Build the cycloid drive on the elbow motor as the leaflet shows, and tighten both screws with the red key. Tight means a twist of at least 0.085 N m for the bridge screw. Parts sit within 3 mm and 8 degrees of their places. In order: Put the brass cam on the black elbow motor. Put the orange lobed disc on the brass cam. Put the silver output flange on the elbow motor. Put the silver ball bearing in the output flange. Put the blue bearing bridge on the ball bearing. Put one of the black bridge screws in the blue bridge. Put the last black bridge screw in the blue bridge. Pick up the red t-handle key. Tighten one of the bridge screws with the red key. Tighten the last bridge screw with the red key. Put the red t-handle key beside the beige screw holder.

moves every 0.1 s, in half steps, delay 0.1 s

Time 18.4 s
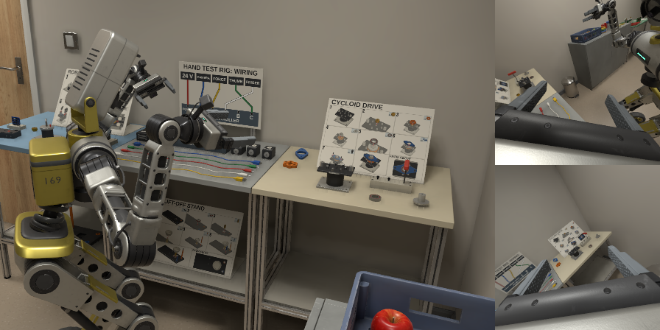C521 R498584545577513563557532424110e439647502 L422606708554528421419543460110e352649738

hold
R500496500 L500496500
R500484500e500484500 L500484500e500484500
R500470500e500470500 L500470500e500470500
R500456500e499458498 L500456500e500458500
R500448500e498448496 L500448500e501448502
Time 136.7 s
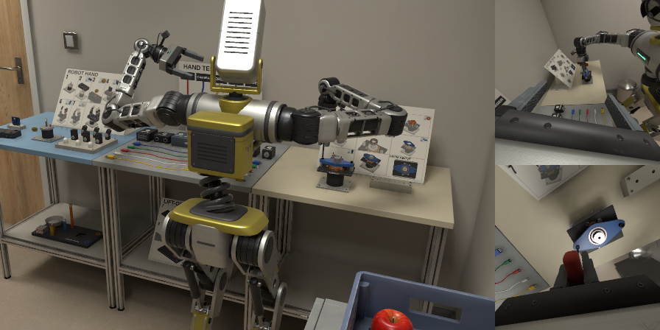C521 R576638682500600500586500449017e617598624 L457576713595528484472543414110e386619682

R500500500500390500500
R498500501500390500500
R498500501498390501500e501498502
R500500500498390501500
R500500500500390500500
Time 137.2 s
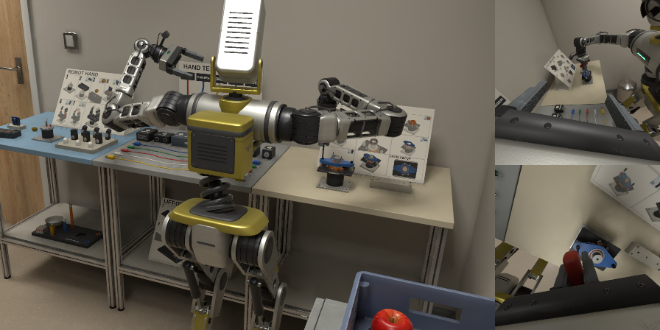C521 R576639682500600500588500547017e617598624 L457576713595528483472543414110e386619682

R499500498500390500500
R499500498500390500500
R502500499500390500500
R502500499500392500500
R500500500500392500500e499496503
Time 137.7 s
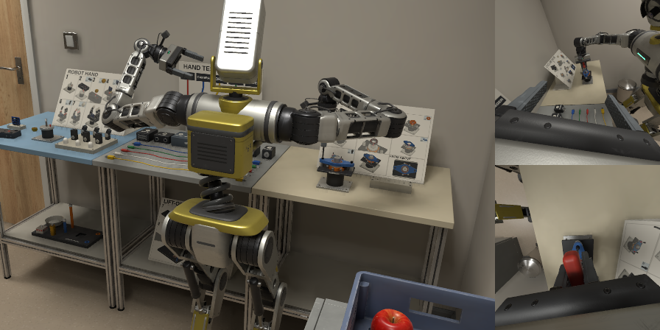C521 R576639682500600500507500600017e617599624 L457576713595528484472543414110e386619682

R500500500500390500500
R500498500498390501500
R502498499498390501500
R500500500500390500500
R500500500500390500500
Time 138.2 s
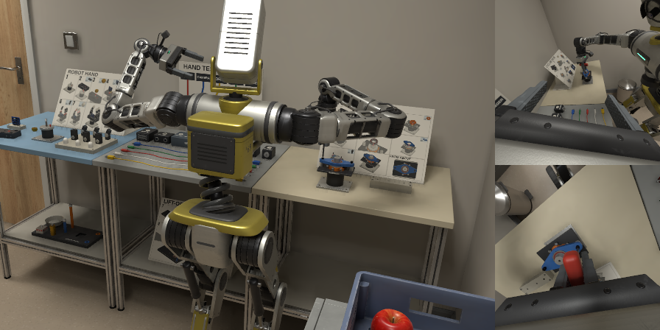C521 R576638682500600500419500559017e617600625 L457576713595528484472543414110e386619682

R500502500500398500500
R500506500500436500500
R500508500500476500500
R500508500
R500508500500508500500e501496497
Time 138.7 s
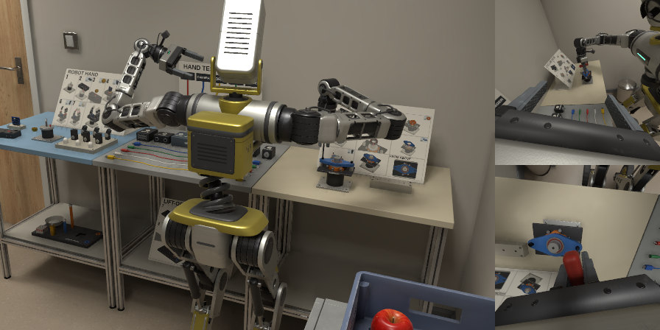C521 R576640682500600500400500503017e617601624 L457576713595528484472543414110e386619682

R500508500500544500500e501496497
R500506500500584500500e500498500
R500504500500604500500
R500504500500608500500
R500504500500608500500
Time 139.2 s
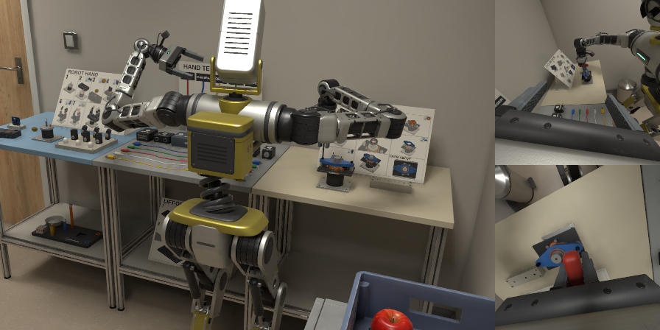C521 R576640682500600500419500559017e617600624 L457576713595528483472543414110e386619682

R500504500500608500500
R500504500500608500500
R500502500500608500500e500494500
R500504500500608500500
R500504500500610500500
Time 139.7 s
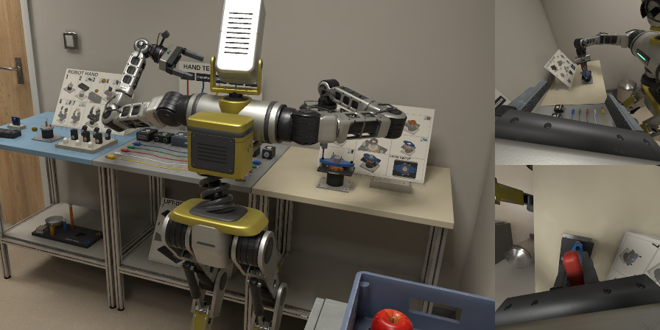C521 R576640682500600500505500600017e617600624 L457576713595528484472543414110e386619682

R500504500500608500500
R500504500500608500500
R500504500500608500500
R500504500500608500500
R500504500500606500500e500494500
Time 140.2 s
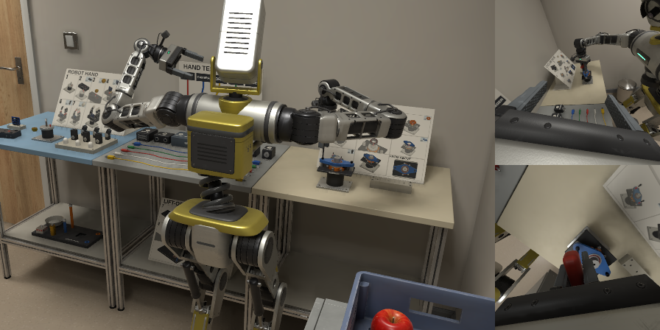C521 R576640682500600500586500550017e617600624 L457576713595528484472543414110e386619682

R500504500500606500500
R500504500500608500500
R500504500500608500500
R500504500500608500500
R500504500500608500500
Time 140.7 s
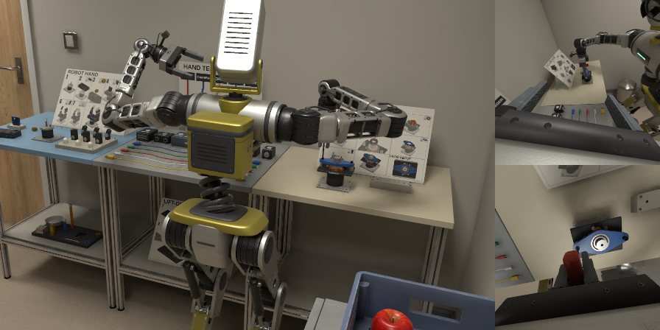C521 R576640682500600500590500456017e617599624 L457576713595528484472543414110e386619682

R500504500500608500500
R500504500500600500500e503494497
R500504500500564500500
R500504500500526500500
hold
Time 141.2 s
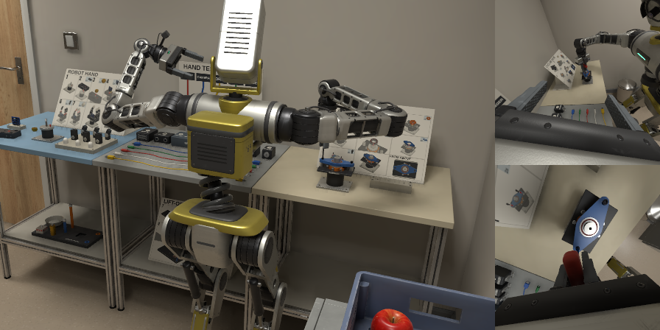C521 R576640682500600500535500406017e617598624 L457576713595528483472543414110e386619682

hold
hold
R500504500500488500500
R498502501500474500500
R500498500500474500500
R500492500500482500500
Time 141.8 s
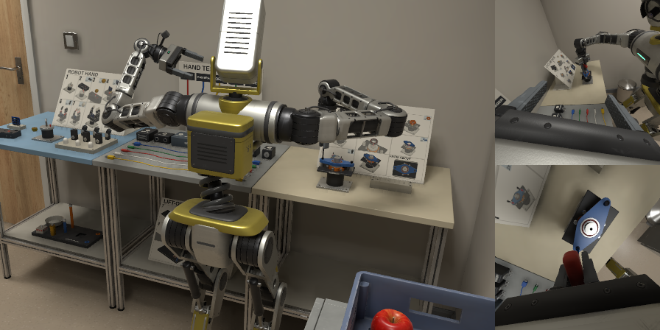C521 R576640682500600500542500409017e617598624 L457576713595528484472543414110e386619682

R500486500
R500482500500492500500
R504482498500468500500
R507484497500440500500
R515488494500418500500
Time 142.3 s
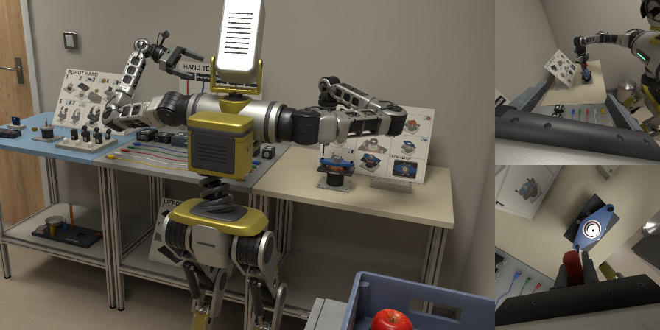C521 R577637682500600500557500418017e617597624 L457576713595528484472543414110e386619682

R518490492500406500500
R525492491498400501500
R526492491498400501500
R529494487500400500500
R531494486500400500500
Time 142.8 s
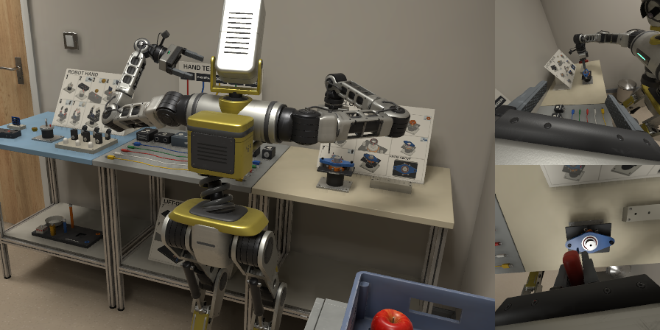C521 R582634680500600500599500489017e618598620 L457576713595528484472543414110e386619682

R532494488500400500500e505496476
R534494487500400500500e506494473
R534494487500398500500e506496473
R534496487500398500500
R532498488500400500500
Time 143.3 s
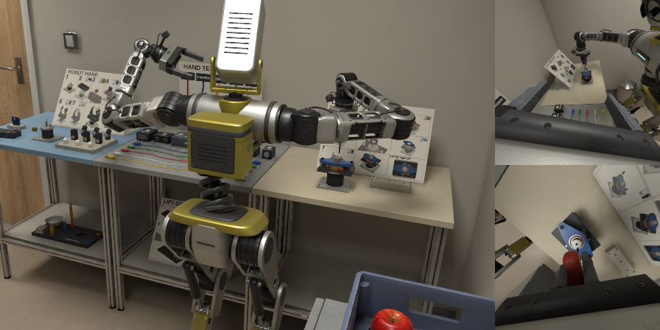C521 R591633676500600500569500573017e620597613 L457576713595528483472543414110e386619682

R529498487500400500500
R527500488500398500500
R526502491499398498500
R523502492499400498500
R518504492500404500500
